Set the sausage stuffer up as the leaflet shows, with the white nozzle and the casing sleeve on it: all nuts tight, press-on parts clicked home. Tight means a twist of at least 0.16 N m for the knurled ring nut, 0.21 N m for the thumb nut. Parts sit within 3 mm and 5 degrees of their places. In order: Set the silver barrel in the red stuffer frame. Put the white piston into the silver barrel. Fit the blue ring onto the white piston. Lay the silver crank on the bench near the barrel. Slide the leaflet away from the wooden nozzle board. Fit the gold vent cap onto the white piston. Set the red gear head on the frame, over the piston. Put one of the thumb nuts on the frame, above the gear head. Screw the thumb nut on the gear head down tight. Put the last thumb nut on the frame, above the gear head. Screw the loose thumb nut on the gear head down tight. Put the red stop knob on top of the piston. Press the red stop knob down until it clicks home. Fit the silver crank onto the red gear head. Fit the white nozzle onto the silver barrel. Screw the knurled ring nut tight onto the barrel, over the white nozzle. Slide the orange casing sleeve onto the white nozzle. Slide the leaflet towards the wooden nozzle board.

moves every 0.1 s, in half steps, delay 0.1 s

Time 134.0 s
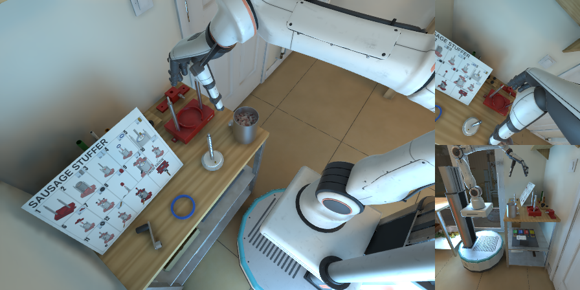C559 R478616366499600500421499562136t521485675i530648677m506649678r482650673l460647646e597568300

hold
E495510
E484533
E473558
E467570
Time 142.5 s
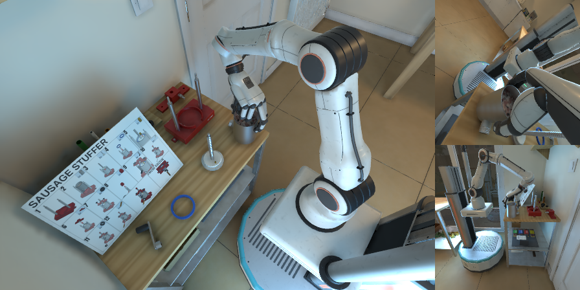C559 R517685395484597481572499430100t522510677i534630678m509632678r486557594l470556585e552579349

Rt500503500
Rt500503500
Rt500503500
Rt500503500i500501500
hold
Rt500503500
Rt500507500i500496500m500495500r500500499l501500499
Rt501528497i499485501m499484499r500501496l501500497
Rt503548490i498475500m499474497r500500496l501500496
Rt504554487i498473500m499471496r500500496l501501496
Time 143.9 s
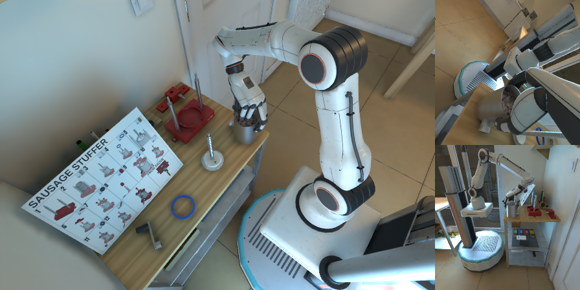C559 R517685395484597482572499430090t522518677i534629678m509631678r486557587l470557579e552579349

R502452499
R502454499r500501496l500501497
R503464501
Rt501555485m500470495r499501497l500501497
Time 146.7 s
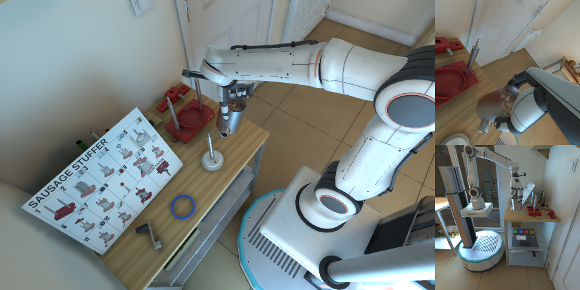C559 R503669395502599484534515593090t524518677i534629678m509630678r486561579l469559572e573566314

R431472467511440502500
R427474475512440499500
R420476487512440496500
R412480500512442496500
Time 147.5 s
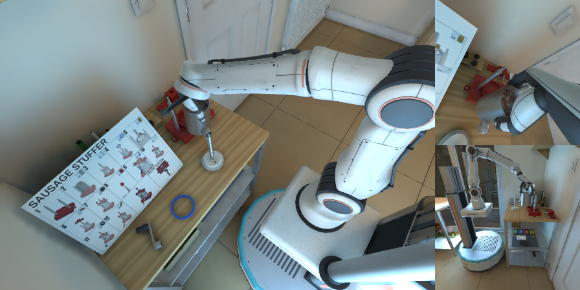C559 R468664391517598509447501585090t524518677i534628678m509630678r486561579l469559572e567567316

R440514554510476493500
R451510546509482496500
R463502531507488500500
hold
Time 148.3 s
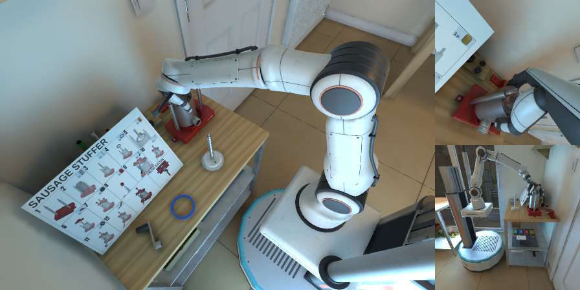C559 R453670405521596520429501571090t523517677i534627678m508629678r486561579l469559572e552571325

R515480507501500504500
R521478510501502504500
R520480508501502504500
R513482505502500503500
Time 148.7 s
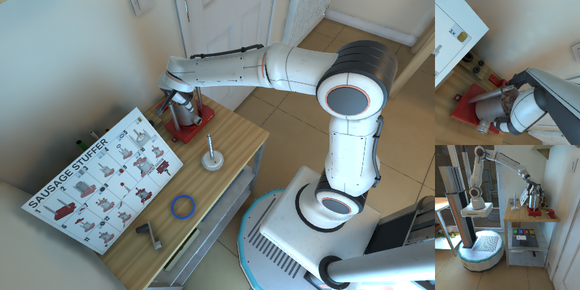C559 R456669406519596520429499571090t525517677i534628678m508629678r486561579l469559572e554570324

hold
hold
hold
hold
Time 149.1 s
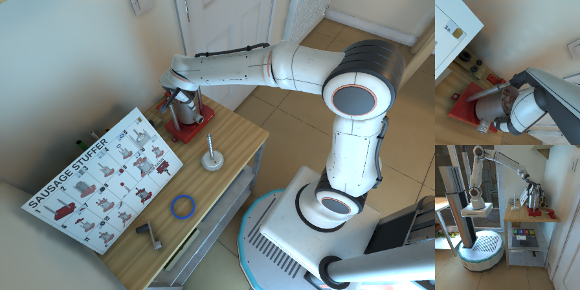C559 R457668407518596521429498571090t525517677i534628678m508629678r486561579l469559572e556570324

hold
R502488499
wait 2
R503490501t501556484i498472499
R506494501498498501500
R507498500
R504498499499498503500
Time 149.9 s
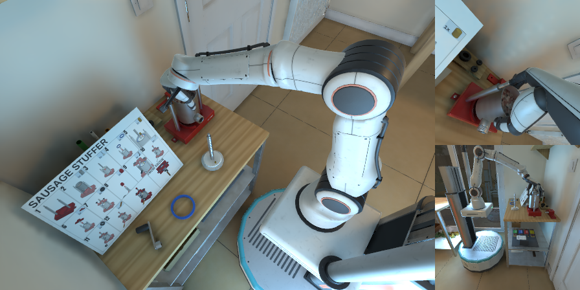C559 R458668407518596520429498570090t525517677i534628678m508629678r486561579l469559572e556570324

R503498498
R502500499
R502502499
R502500499
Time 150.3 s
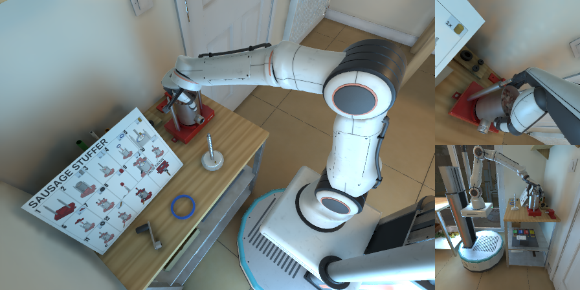C559 R458671407517597520428498570090t525517677i534628678m508629678r486561579l469559572e556570324

R503500498
R502500499
R502500499
R502498499t500556484m500471495
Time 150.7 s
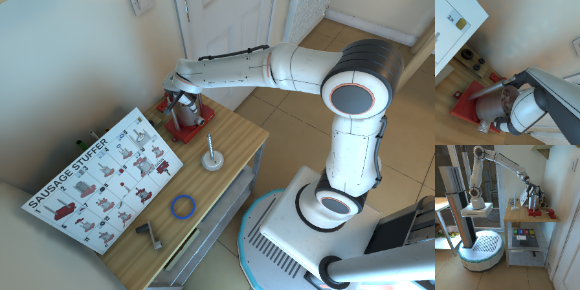C559 R458673407517597520429498570090t525517677i534628678m508629678r486561579l469559572e555570325

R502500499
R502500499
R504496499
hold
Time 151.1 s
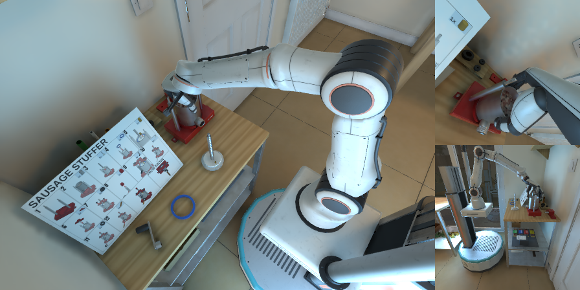C559 R457673407516597520428497570090t524517677i535627678m508629678r486561579l469559572e555570325

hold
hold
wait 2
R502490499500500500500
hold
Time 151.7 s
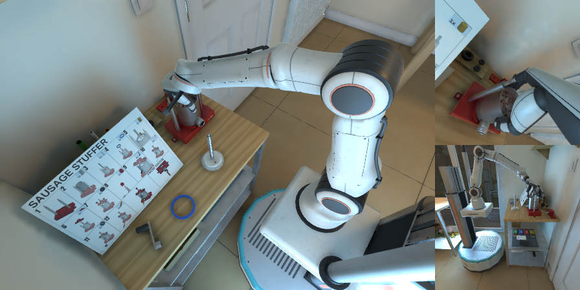C559 R457672407516597520428497570090t524517677i534626678m508629678r486561579l469559572e555570324

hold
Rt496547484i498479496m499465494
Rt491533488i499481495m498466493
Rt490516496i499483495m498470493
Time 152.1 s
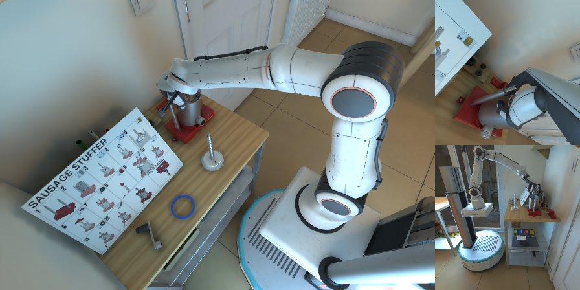C559 R454669404515597520427497569033t538556668i532602677m510618676r486561579l469559572e555570324

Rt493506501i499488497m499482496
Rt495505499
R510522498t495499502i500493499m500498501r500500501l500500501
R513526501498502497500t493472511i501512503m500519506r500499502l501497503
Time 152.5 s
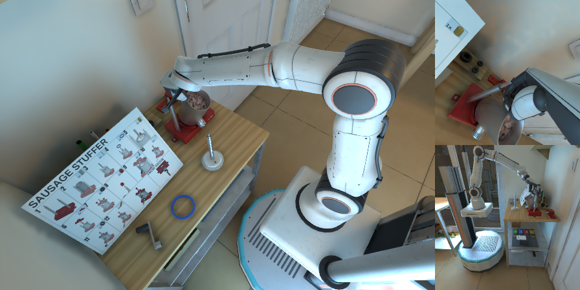C559 R457670407515597521428496569000t530580662i531590675m508584670r486561579l469559572e556570324

R514526500t492438516i502537505m500540508r501497509l500498506
Rt494425513i502540503m500546505r501495509l500498507
Rt496427505i501531499m500531501r500498510l500499505
Rt501432499i500513498l501500502
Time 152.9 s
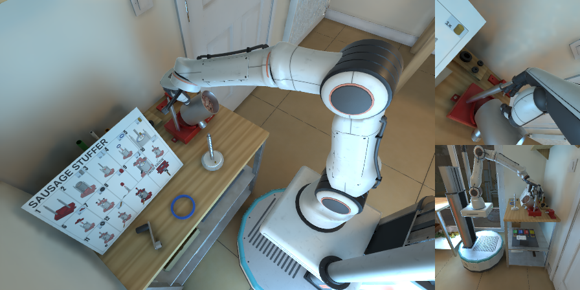C559 R456670408515596522428496569054t521548673i533623680m509623679r487557587l468557578e555570325

Rt503436494i500505499r499500503l501500502
Rt506471494r500500502l501500502
Rt502504501l500500502
Rt500519505l500500502
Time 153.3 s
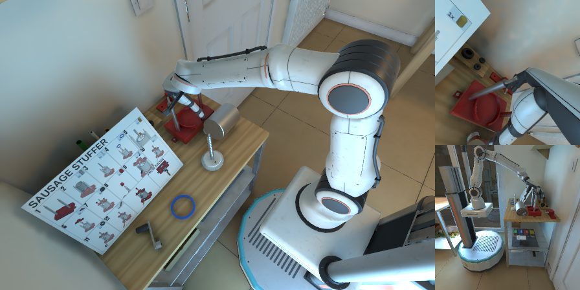C559 R458674407517596520429499570136t521475671i533636678m509636678r486556593l469556581e555570325

Rt499518505
Rt499511503l501500502
R501488497t500505501l501499501
R498470494l501499501
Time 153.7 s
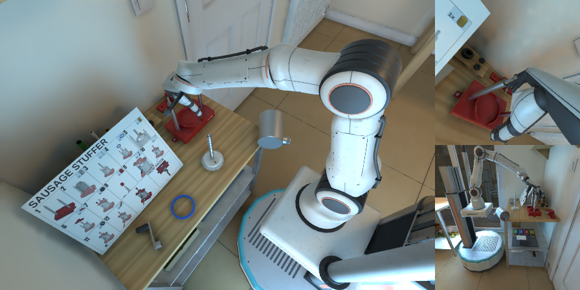C559 R458674407517596520428498570120t521495677i533636678m509636678r486557594l469556584e555570325

R493454490
R493450490
R496458491
R498476494
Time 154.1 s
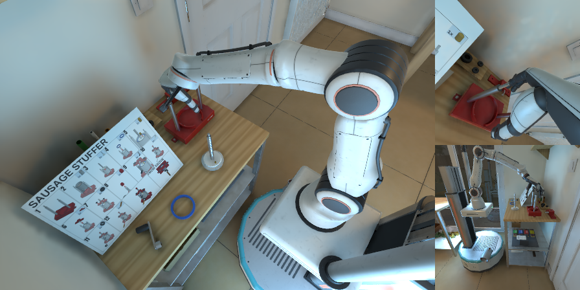C559 R457667406517596520428498570118t522497677i533636678m509636678r486557594l470555585e557569323

hold
hold
hold
hold
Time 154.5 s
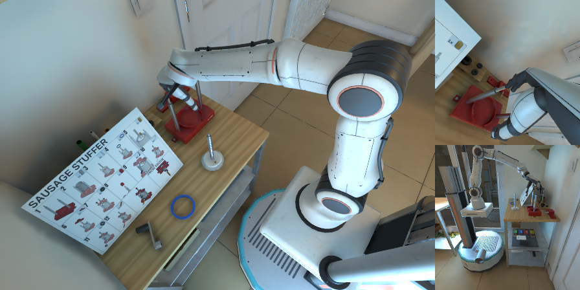C559 R456663405517596520428498570118t522497677i533636678m509636678r486557594l470555585e557569323

hold
R502500499
hold
hold
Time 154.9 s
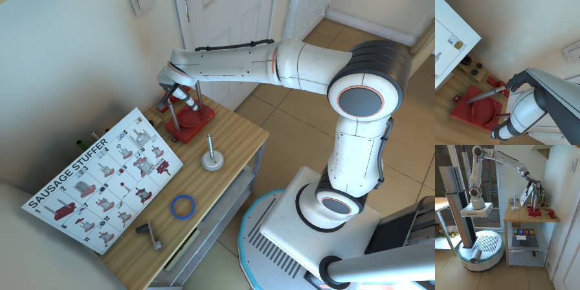C559 R456663405517597520428498570118t522497677i533636678m509636678r486557594l470555585e557569323

hold
E494503
E471512
E438524
E406536
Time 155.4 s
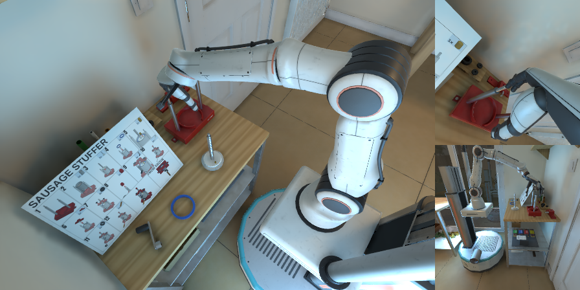C559 R456663405517597520428498570118t522497677i533636678m509636678r486557594l470555585e557569323

E386543
E386544
E405536
E439524
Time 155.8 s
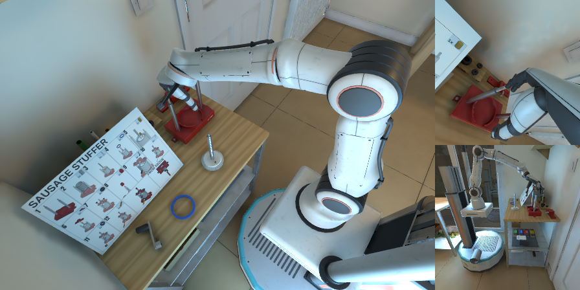C559 R456663405517596520428498570118t522497677i533636678m509636678r486557594l470555585e557569323

hold
hold
hold
hold
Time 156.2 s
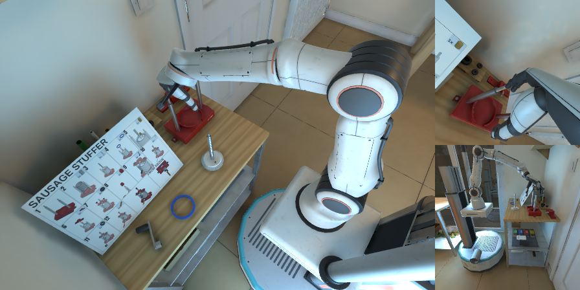C559 R456663405517597520428498570118t522497677i533636678m509636678r486557594l470555585e557569323

hold
hold
R519484514498506499500
R537468532494512498500
R559456548490518499500
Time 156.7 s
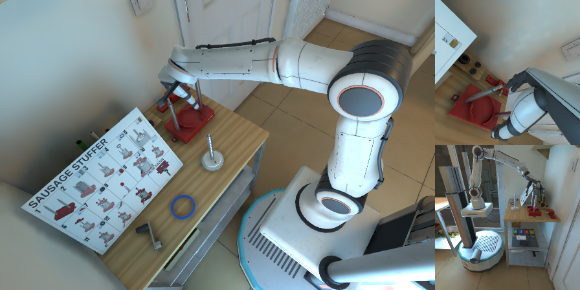C559 R459661407518597518431499572118t522497677i534636678m509636678r486557594l470555585e558569323

R576454560488520499500
R586456563486520498500
R592462562486518498500
R596472557486516498500
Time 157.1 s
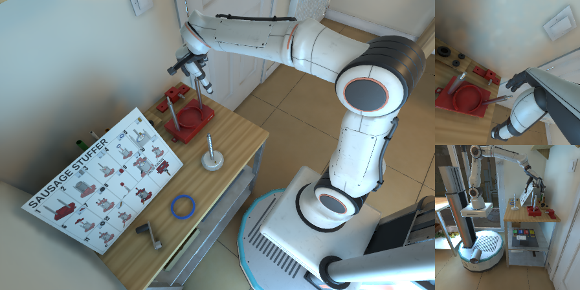C559 R475652419520598506441507581118t522497677i534636678m509636678r486557594l470555585e561568324

R600478556488516497500
R601480553490514499500
R602484549490512499500
R607486548490512499500
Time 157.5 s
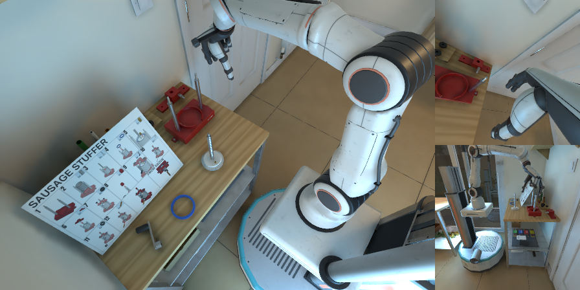C559 R493648429521598496449514585118t522497677i534636678m509636678r486557594l470555585e565568327

R607490546491510502500
R609492540491510502500
R609494534493510502500
R609496532495510503500
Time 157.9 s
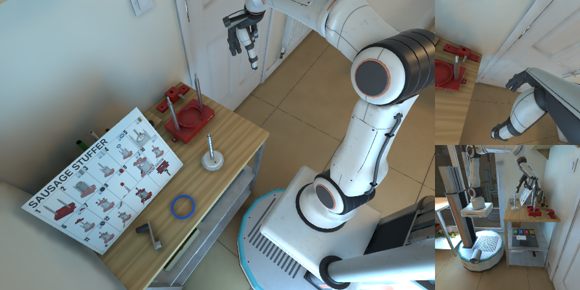C559 R516646439518597487456520587118t522497677i534636678m509636678r486557594l470555585e569568329

R611498528495508503500
R610498524495508503500
R612498522497508503500
R611500518499508504500
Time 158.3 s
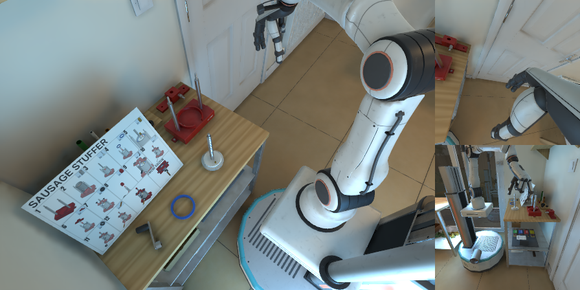C559 R543646446513597481461523589118t522497677i534636678m509636678r486557594l470555585e574568330

R613502512499510502500
R612502508499510502500
R613502504501508504500
R616506501503508505500
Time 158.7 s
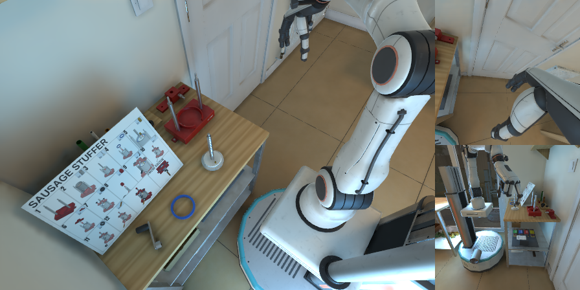C559 R567646449508598480466522592118t522497677i534636678m509636678r486557594l470555585e578568331

R616508496503508503500
R610508493503508503500
R614512489505508504500
R612514487505508504500
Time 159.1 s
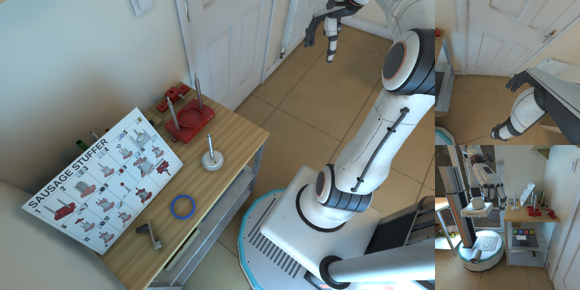C559 R592648449503598482471518594118t522497677i534636678m509636678r486557594l470555585e582568331

R611516485508508502500
R608522481508508502500
R607528477510508501500
R603534476510510501500
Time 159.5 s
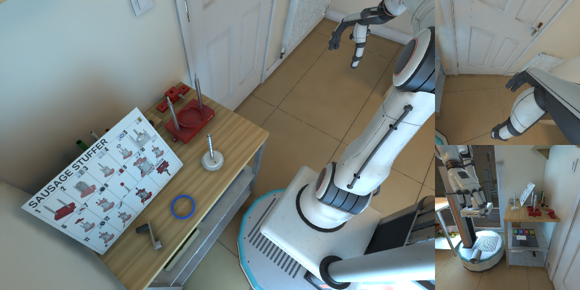C559 R616653446498599487476512596118t522497677i534636678m509636678r486557594l470555585e587569331

R601540475511510499500
R593550473511510497500
R583556472512512495500
R565556477508512494500
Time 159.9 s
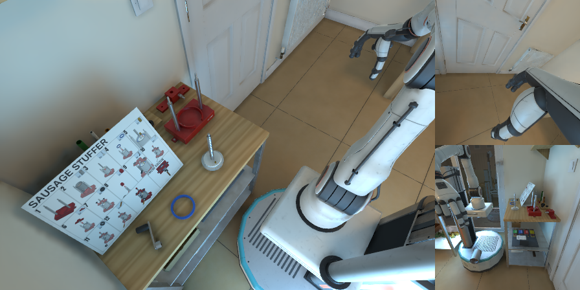C559 R638663442497600496483503599118t522497677i534636678m509636678r486557594l470555585e593569331

R542546485506508495500
R519526491
hold
hold
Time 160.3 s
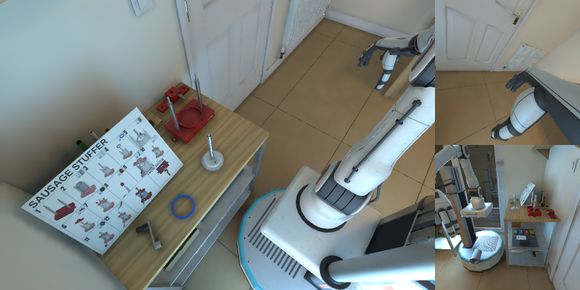C559 R646671439499600500488500599118t522497677i534636678m509636678r486557594l470555585e596570332

hold
hold
hold
R496498499
R494498500
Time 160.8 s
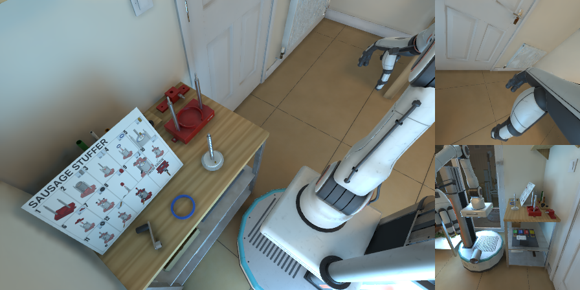C559 R646671439500600500488500599118t522497677i534636678m509636678r486557594l470555585e596570331

hold
hold
hold
R499500498
R499508498e500508500
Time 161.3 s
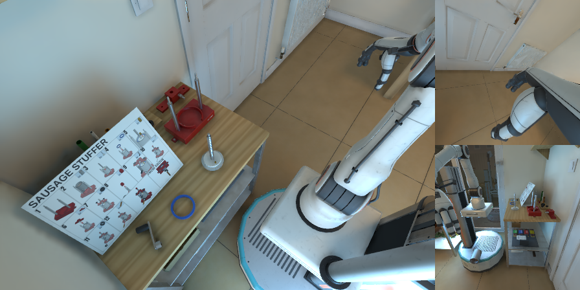C559 R646671439500600500488500599118t522497677i534636678m509636678r486557594l470555585e595570331

R498518499e500520500
R498530499e500532500
R498538499e500540500
R498548499e501544502
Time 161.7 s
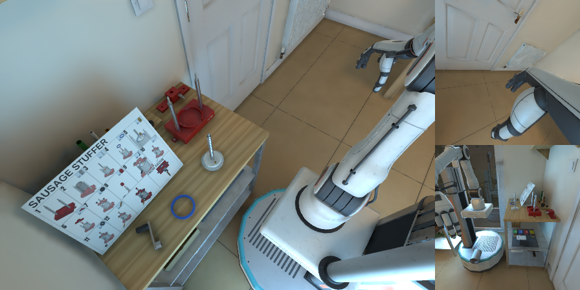C559 R646675439500600500488500599118t522497677i534636678m509636678r486557594l470555585e595574331

R500550500e501544502
R501546498e499542502
R499542498e500542500
R498538499e498540499
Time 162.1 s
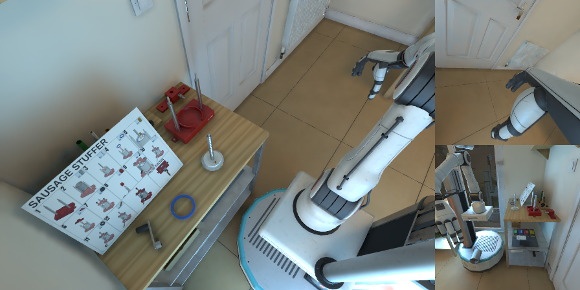C559 R646686439500600500488500599118t522497677i534636678m509636678r486557594l470555585e596583332

R498538499e498540499
R498538499e498540499
R498540499e498542499
R498540499e500542500
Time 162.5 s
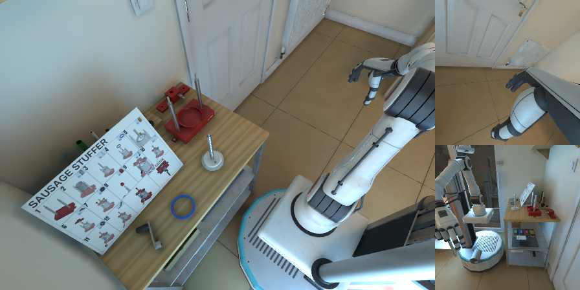C559 R646694439500600500488500599118t522497677i534636678m509636678r486557594l470555585e596592332

R498538499e498540499
R498538499e498540499
R499538498e498540499
R499540498e500542500
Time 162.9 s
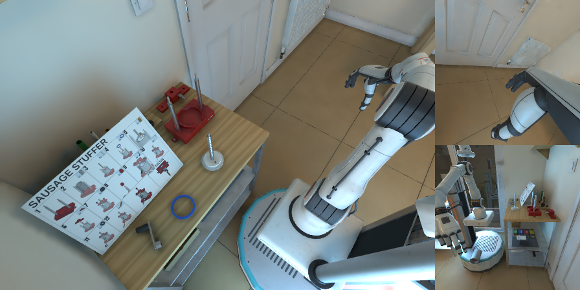C559 R646704439500600500488500599118t522497677i534636678m509636678r486557594l470555585e596601332

R500538500e498540499
R500540500e500542500
R498540499e498542499
R498538499e498540499
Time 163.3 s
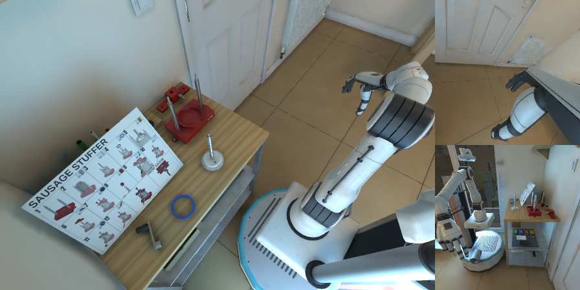C559 R646712439500600500488500599118t522497677i534636678m509636678r486557594l470555585e596610332

R498534499e499540498
R501524498e497538497
R499514498e497524497
hold
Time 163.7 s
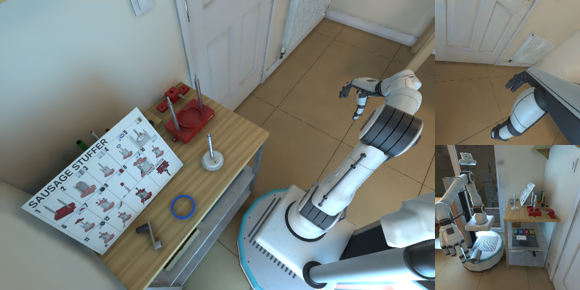C559 R646720439500600500488500599118t522497677i534636678m509636678r486557594l470555585e595619331

hold
R500500500
hold
hold
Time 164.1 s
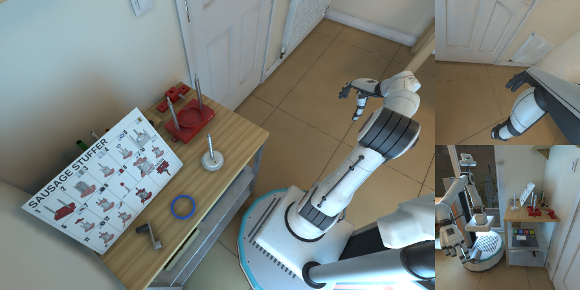C559 R646721439500600500488500599118t522497677i534636678m509636678r486557594l470555585e595620331

R498520487496494505500
R500544473492488514500
R501570461486480521500
R502584451482476526500
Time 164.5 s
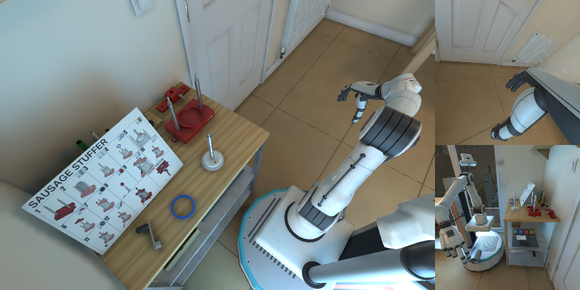C559 R645726436495600497484502599118t522497677i534636678m509636678r486557594l470555585e598621334

R503594449481474530500
R503594449482474532500
R501594448481474530500
R501594448481474528500
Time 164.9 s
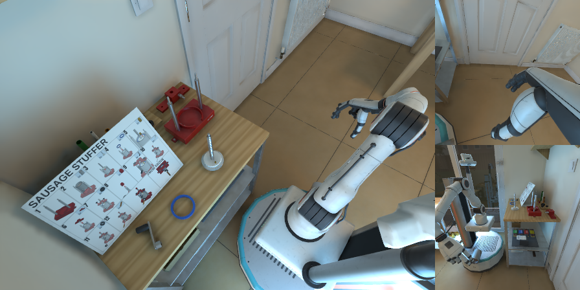C559 R645745425477596482464509593118t522497677i534636678m509636678r486557594l470555585e613631345

R499590452481474528500
R499588452481476528500
R499586454482476526500
R498582456484478525500
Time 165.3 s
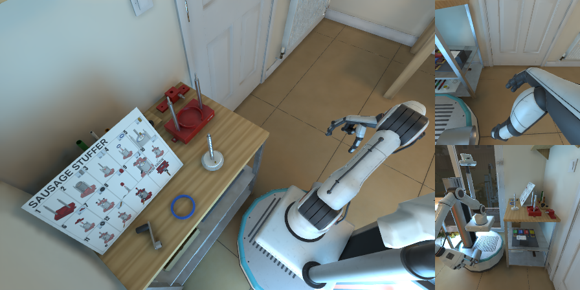C559 R645764414463586463444511582118t522497677i534636678m509636678r486557594l470555585e629648356

R498580458484478525500
R497578460485478523500
R497578460484478520500
R497574462486480521500
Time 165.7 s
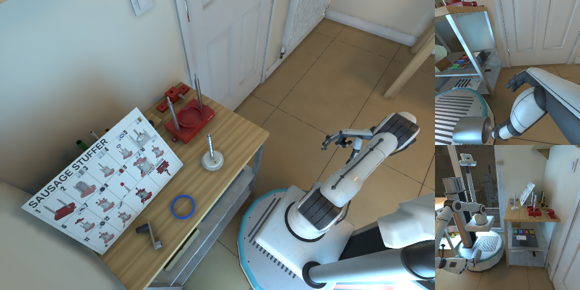C559 R644779405457575449431509572118t522497677i534636678m509636678r486557594l470555585e640669364

R496572463486480521500
R496568463486480519500
R496556472489484516500
R497538480493488510500
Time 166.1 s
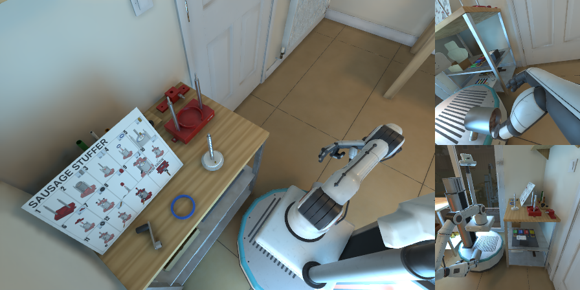C559 R644796394455559433418503558118t522497677i534636678m509636678r486557594l470555585e644693369

R499518489
R499506496498498501500
hold
hold
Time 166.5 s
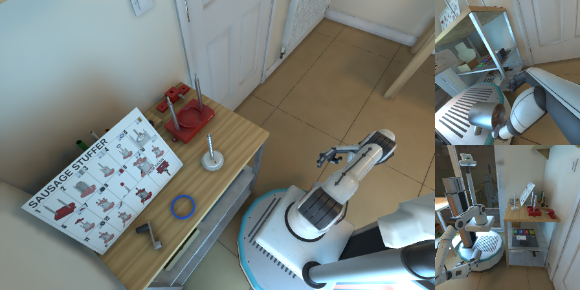C559 R644801391455555429415500553118t522497677i534636678m509636678r486557594l470555585e645703369

hold
hold
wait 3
R500504500
R500516500e500520500
